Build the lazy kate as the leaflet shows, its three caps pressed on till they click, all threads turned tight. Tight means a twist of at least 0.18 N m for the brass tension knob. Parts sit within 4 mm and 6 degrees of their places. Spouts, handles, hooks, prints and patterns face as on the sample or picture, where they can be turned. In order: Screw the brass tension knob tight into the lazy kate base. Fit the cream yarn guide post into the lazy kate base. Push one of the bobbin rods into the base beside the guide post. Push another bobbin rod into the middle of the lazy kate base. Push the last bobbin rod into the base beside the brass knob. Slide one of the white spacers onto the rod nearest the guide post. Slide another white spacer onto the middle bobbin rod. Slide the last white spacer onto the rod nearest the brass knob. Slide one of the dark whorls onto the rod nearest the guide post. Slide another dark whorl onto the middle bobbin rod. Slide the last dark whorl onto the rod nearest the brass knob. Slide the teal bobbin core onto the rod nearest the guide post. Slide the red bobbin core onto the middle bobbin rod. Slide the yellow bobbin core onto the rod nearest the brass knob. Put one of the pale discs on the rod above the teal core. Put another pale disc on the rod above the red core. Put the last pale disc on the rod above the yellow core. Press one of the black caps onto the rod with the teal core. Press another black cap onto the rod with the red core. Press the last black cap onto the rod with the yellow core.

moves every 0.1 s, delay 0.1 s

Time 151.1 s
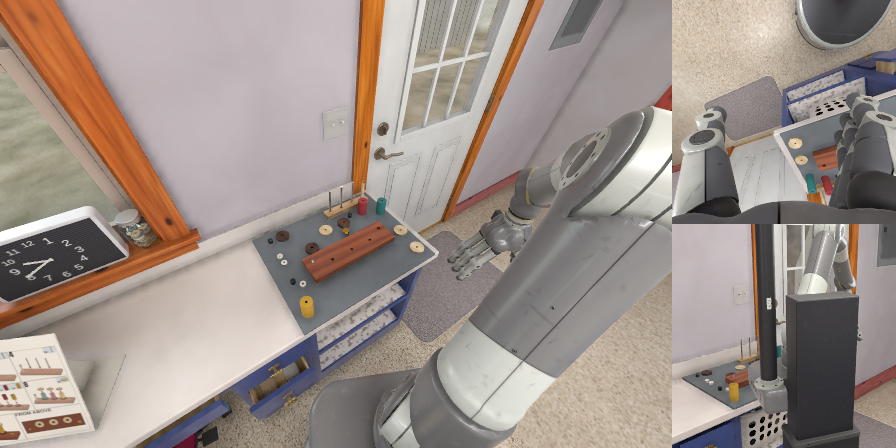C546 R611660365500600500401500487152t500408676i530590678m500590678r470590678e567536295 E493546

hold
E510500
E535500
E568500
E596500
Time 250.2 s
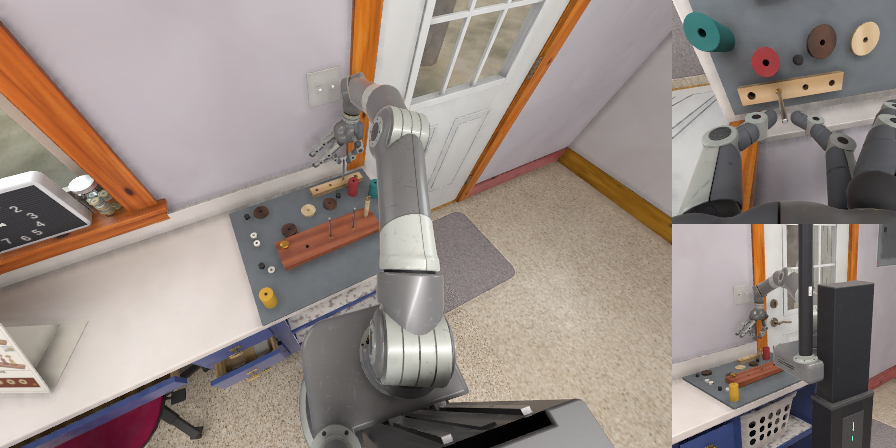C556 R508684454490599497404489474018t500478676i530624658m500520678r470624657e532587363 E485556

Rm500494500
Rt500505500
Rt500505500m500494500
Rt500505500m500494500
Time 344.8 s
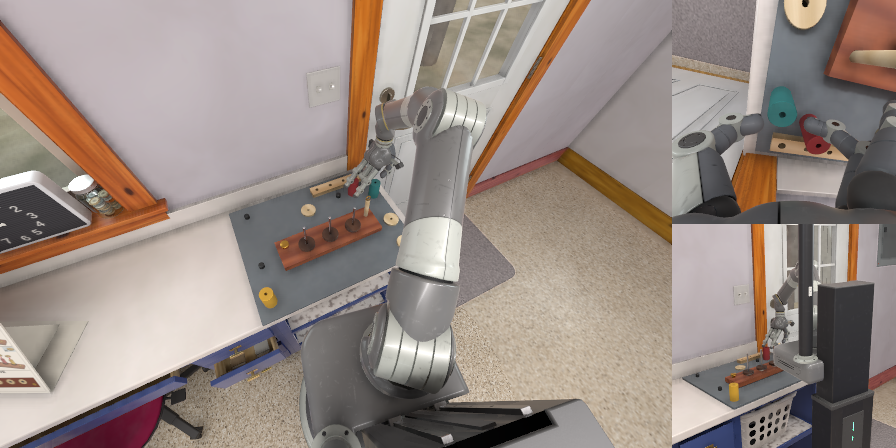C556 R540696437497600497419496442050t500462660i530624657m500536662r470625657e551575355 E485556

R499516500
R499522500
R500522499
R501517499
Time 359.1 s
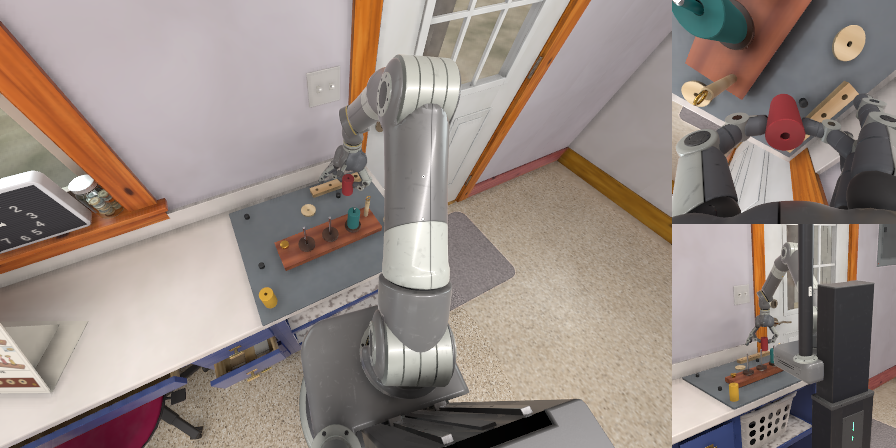C556 R510683418497600503413496549036t500470658i530597675m500529659r470595676e529552341 E485556

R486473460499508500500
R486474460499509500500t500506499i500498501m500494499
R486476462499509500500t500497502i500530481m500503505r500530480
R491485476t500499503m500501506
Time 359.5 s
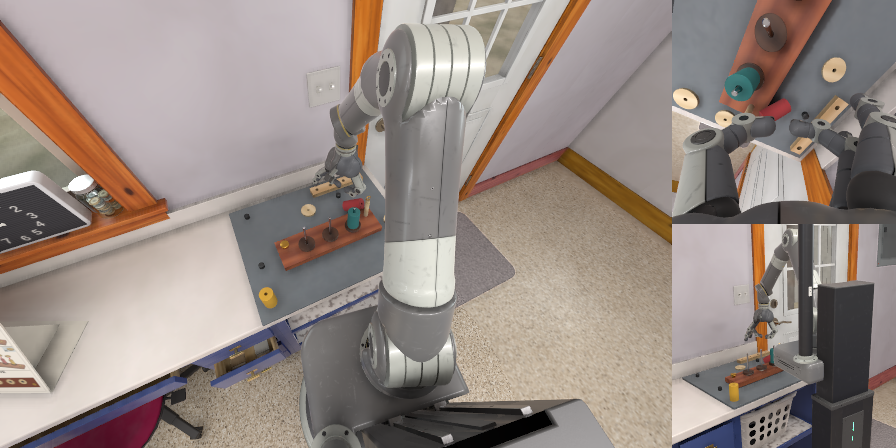C556 R504671401497600504420495560014t500478656i530600674m500516656r470599674e526539325 E485556

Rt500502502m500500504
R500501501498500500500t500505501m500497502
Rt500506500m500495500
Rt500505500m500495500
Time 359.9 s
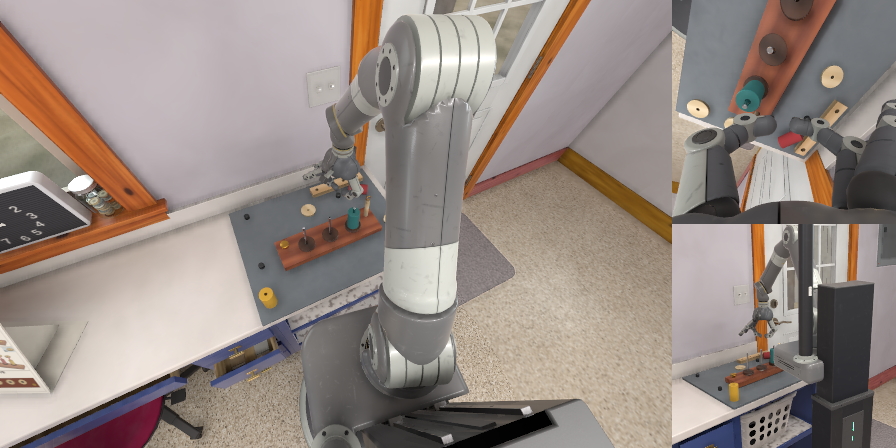C556 R504670399497600502421496561010t500481658i530624657m500515660r470624657e526538324 E485556

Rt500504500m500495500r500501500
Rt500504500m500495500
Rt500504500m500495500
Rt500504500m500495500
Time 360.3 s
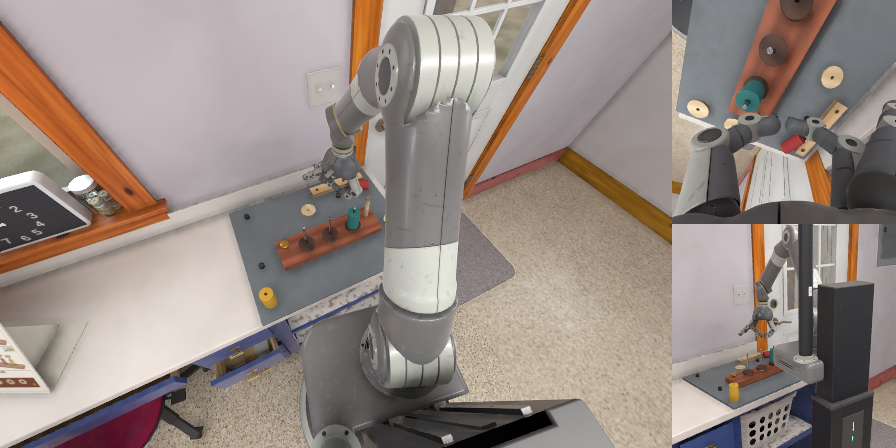C556 R504670399497600502421496561002t500485658i530624657m500510660r470625656e526538324 E485556

Rt500502502m500498502
Rt500487513m500512511
Rt500463521m500541521
Rt500432518m500570518
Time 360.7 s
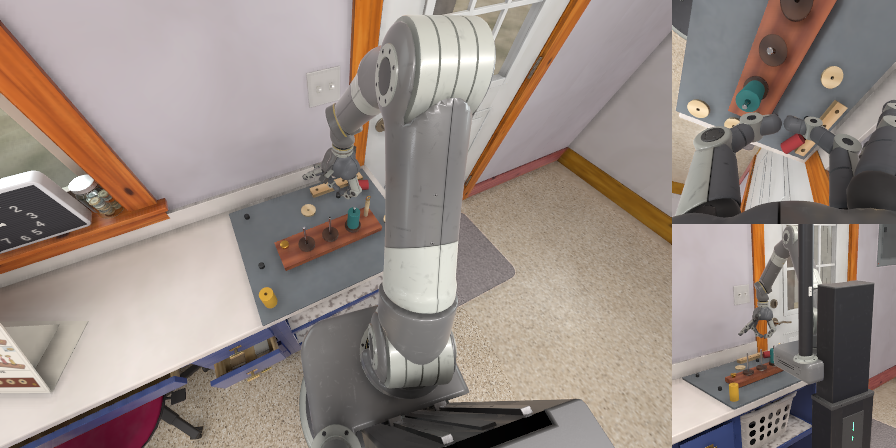C556 R504670399497600502421496561021t500476669i530624657m500520672r470625657e526538324 E485556

Rt500433507m500566508
Rt500452498m500546497
Rt500475495m500522495
Rt500490497
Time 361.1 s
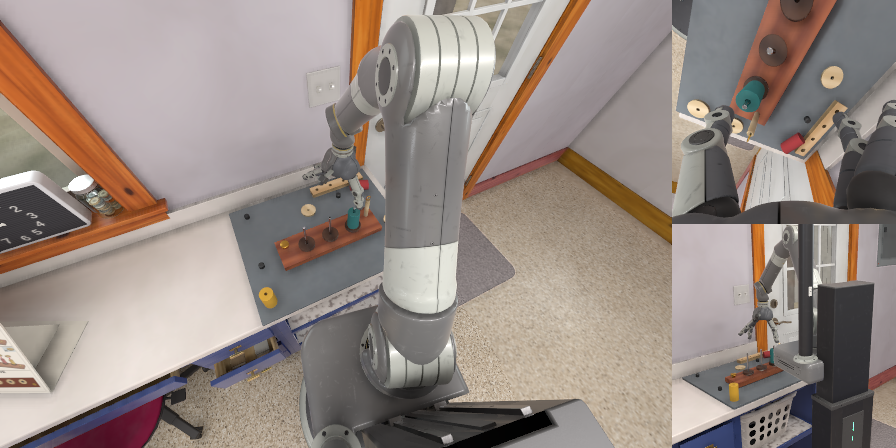C556 R504670399497600502421496561152t500411677i530624657m500587679r470625657e526538324 E485556

Rt500497499
R501500500500502500500t500505499m500494500
R501500502501505500500t500511499m500488500
R502500504501509499500
